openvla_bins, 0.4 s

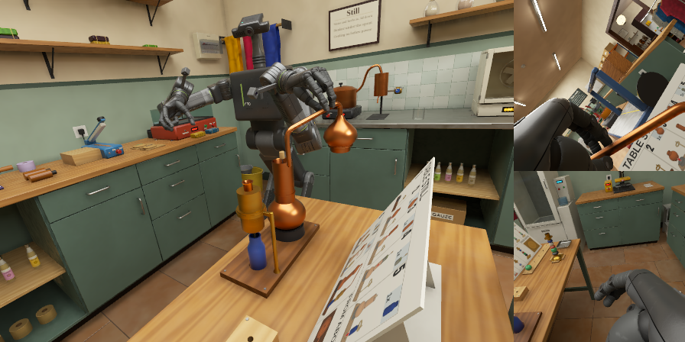R -269 -167 879, 55 78 -30, -75 30 -60, 66, tips 15 6 125, 23 87 126, 6 87 125, -10 40 66, -21 39 60. L 165 -154 588, 56 79 -24, -14 38 92, 7, tips 15 -35 124, 25 -56 126, 6 -57 125, -10 -43 56, -22 -41 51. Base. Camera 446, -11 -94 -33

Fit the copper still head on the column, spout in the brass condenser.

128 128 128 128 128 128 176 128 128 128 128 128 128 128 128 128 128 128 128 128 128 128 57 110 125 120 76 109 0 128 128 128 128 128 128 128 128 128 128 128 128 128 128 128 128 128 128
